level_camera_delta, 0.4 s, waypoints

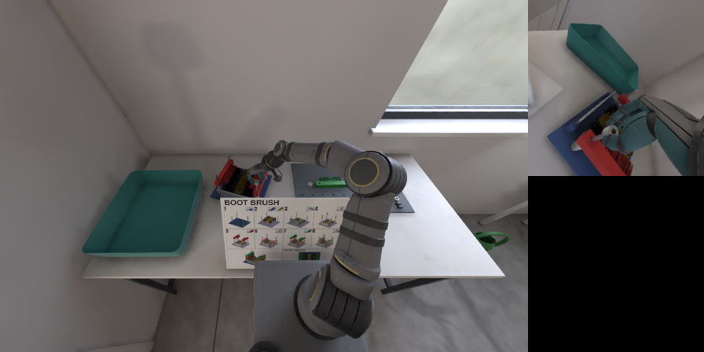R -33 603 473, 0 100 2, -98 0 18, 13, tips 13 25 105, 21 49 105, 5 52 105. Base. Head 0 50. Camera 749, 0 77 64, 100 0 0

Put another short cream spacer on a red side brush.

R500545500500500500487t500506499i499498499m500496499 B500500500
